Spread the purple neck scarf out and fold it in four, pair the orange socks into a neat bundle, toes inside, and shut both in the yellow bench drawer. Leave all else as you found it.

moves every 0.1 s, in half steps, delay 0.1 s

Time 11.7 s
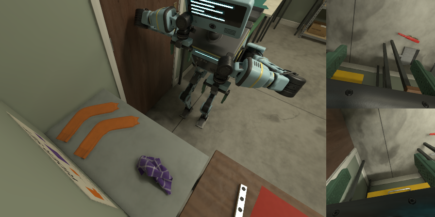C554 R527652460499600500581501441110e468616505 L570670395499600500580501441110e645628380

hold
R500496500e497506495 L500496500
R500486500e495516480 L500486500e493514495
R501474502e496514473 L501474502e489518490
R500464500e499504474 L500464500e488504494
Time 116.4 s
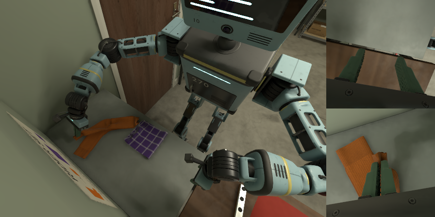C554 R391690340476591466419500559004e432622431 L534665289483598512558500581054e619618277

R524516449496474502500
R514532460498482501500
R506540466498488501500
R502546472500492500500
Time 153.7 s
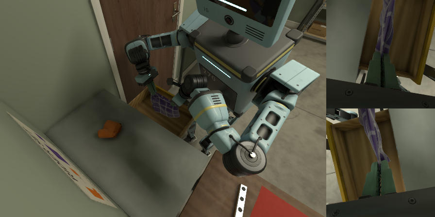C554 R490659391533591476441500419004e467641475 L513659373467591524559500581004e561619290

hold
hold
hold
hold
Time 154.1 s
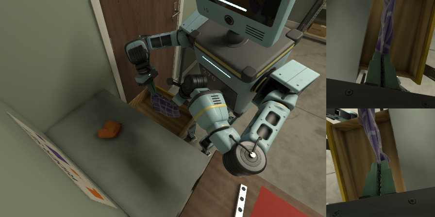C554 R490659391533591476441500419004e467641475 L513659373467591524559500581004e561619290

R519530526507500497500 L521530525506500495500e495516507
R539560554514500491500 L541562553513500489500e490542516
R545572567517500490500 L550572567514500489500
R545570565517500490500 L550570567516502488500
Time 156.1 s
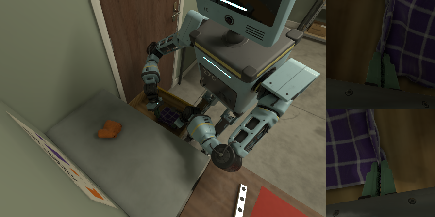C554 R495730397523590463442482421004e487663493 L517729380458590511558518579004e565658304

R482520482487502511506 L488522479486500509507
R490504494493502508516 L494520487490500507513
R496494495495500507500 L494518492494500510500
R494494492493500508500 L491514491493500512500e501508506
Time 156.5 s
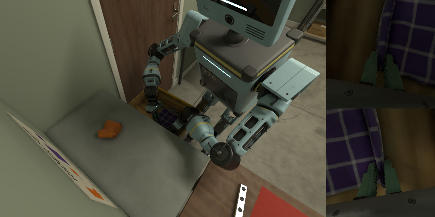C554 R492734394516588456443472423020e489666492 L516731377456590502558527577020e564659305

R485496478485502514500 L481514478484500517500e484494512
R475498467477502522500 L469514464475498523500e457468521
R477508471482500518500 L470524466479498521500e454464524
R486510485493500508514 L478528477492500515513e473478517
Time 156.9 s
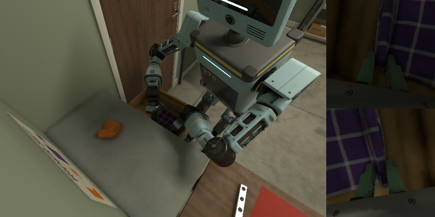C554 R489733389505583445447456428020e491667493 L513730372450586489555542572020e557654308

R502474504505500496500 L492498497506500508500e491484495
R514428520514500487515e471462514 L503458516518500505514
R520400528520500482500 L514414529526500499500
R526392532525500477500 L523394533531500490500e509444458
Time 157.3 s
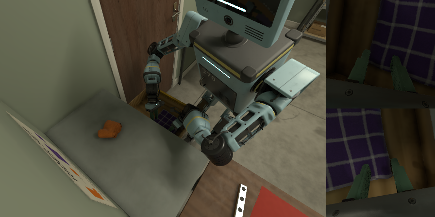C554 R489724391509586449445462426036e489664494 L513723373451587494556537574037e553647308

R527392534529500473500 L524392535532500484500e507440459
R527390534531498472500 L522390536533500482500e509440463
R527388534532498474500 L524390535534500479500e510442466
R525392533528500475500 L524396531532500478500e512446470
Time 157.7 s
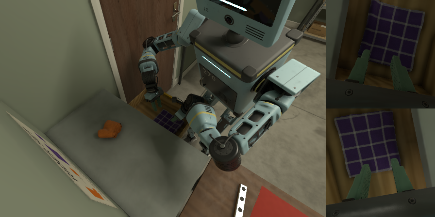C554 R495700398526591468441489420036e481655493 L518699381462591516559511580037e554634300

R517434521519498484500 L516436519518502487500
R506476508 L504476509507502497500
hold
R500500500
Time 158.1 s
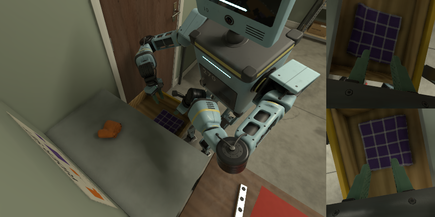C554 R498689402534592479441503419036e476650490 L521688384469591527559497580037e556627295

R492498497500500500522 L502498495499500498500
R454482482500496509500 L504478467496500495500
R411464463502490519539 L506456439492500493500
R393458452502486523500 L508452425491500491500
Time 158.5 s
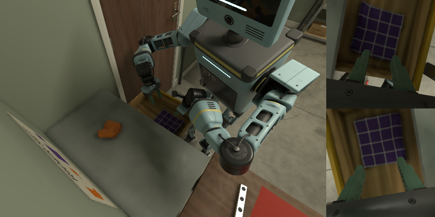C554 R491686399530593480443501418063e475649488 L522684379471592525559497580037e558624293

R391464448502486523518 L508458423490500489504
R394476442503488521500 L507466426491500491500e545454465
R397486434502490519507 L503474428495500494508e551464467
R398494427502490519500 L501482428495500494500
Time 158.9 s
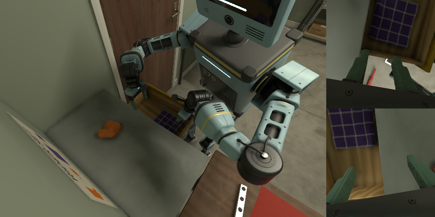C554 R467679387517597484451494413094e468645472 L523676363477595519559499580045e567613285

R398498422501490520508 L499486429495500494504
R399502420501490520500 L499490429496500495500
R400502421501492520507 L502490430496500495505
R406500423502492519500 L501490433494500496500
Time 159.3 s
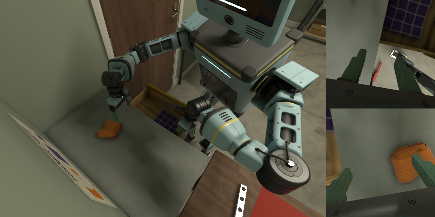C554 R445679370505599486459489409109e466640453 L523673347481597516559499580054e579610278

R411500430502492517500 L500490436494500496500
R439502452500494513500 L501494455
R475502481 L500498482499500498500
hold
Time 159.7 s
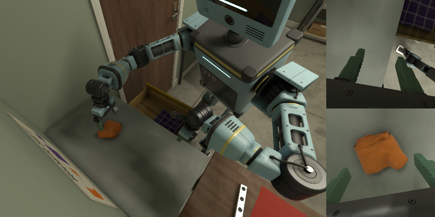C554 R430678357496599488465487407110e467632433 L523671335483598513559500580054e587608275

R498500501
hold
R499502498 L500500500
R505528497508492498500
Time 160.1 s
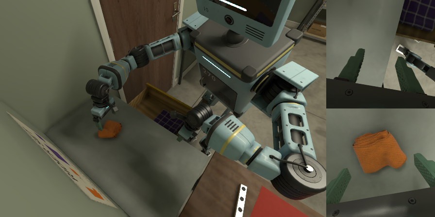C554 R429678357495599487465486407110e467632433 L523671336483598513559500580054e587608275

R512564497517482494500
R513578494517480494500
R509572496513484496500
R506560499508490498500
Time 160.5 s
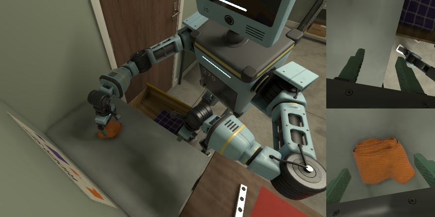C554 R431691356500600497476497403110e471634426 L523671336483598513559500580054e587608275

R503550501
R499546503
R500544500
R500530500
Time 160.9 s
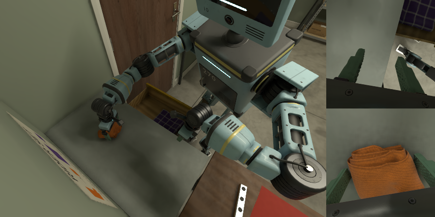C554 R432703357500600500479500402110e474638421 L523671336483598512560500580054e587608275

R500512500
hold
hold
hold
R500508500500500500477
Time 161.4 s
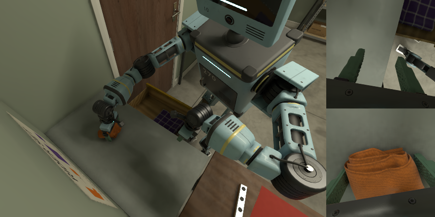C554 R432704356500600500479500402110e475639420 L523671336483598512560500580054e587608275

hold
hold
hold
hold
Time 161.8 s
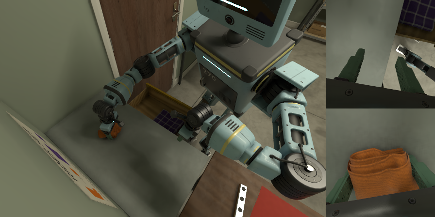C554 R432704357499600500479500402087e475639420 L524671336483598512560500580054e587608275

hold
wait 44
R500508500501500497490
R500508500501500497490
R501508502500500500490
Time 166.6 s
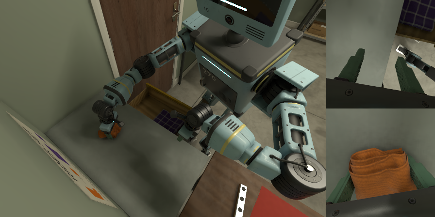C554 R432704356500600500479500402076e475639419 L523671336483598512559500580054e587608275

R499508503500500500490
R500508500502500499490
R499508498
hold
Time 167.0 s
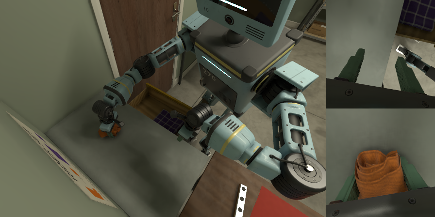C554 R432704356500600500479500402061e475639419 L523671336483598512560500580054e587608275

hold
R500508500500500500490
R500508500500500500490
R499508503501500497490
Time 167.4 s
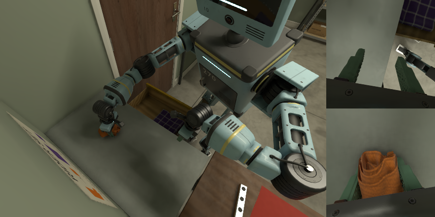C554 R432704356499600500479500402051e475639420 L523671336483598513559500580054e587608275

R499508503501500497490
R501508502500502500497
hold
R501508502502500499497
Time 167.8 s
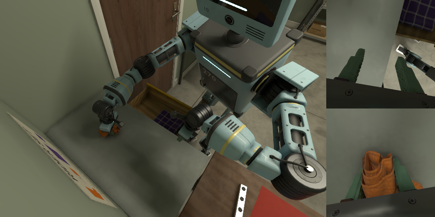C554 R432704356500600500478500402039e475639420 L523671336483598513560500580054e587608275

hold
hold
R501508502499500498490
R501508502500500500490
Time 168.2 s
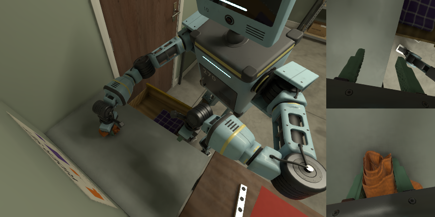C554 R432704356500600500479500402031e475639419 L523671336483598513560500580054e587608275

R501508502502500499490
R501508502501500497490
R501508502499500498490
R501508502500500500500
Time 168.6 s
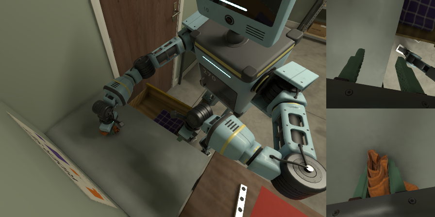C554 R432704356500600500479500402023e475639419 L523671336483598513559500580054e587608275

hold
hold
hold
R499508503501500497504
R503494505
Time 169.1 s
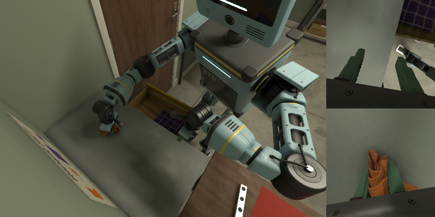C554 R432704356500600500479500402021e475639419 L523671336483598513560500580054e587608275

R506470513500502500500
R509446514
R510438515
R511440514
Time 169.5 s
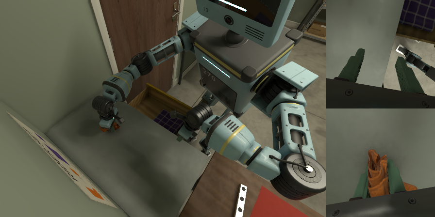C554 R433697359500600500478500402022e472638425 L523671336483598513560500580054e587608275

R511442514
R510456511
R505478506
R501496502
